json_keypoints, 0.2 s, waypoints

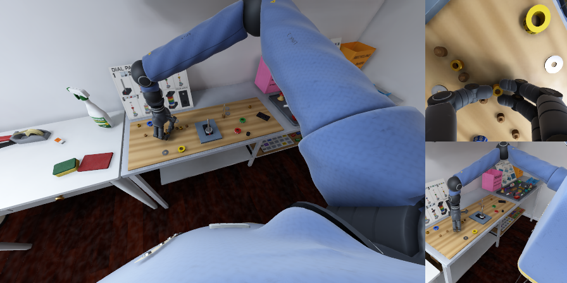R 700 121 18, 0 1 -100, -82 58 1, 9, tips 0 -17 158, 15 15 160, -15 13 160. Base. Camera 131 -18 637, 59 -13 -79, -21 -98 0
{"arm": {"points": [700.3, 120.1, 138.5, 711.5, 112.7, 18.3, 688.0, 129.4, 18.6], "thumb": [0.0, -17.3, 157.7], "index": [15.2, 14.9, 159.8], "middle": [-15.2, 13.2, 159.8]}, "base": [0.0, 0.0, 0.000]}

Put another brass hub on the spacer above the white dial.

{"arm": {"points": [691.2, 58.7, 185.7, 698.9, 53.9, 65.6, 682.6, 65.5, 65.7], "thumb": [0.0, -16.7, 158.1], "index": [15.2, 13.5, 159.8], "middle": [-15.2, 11.6, 159.0]}, "base": [0.0, 0.0, 0.001]}
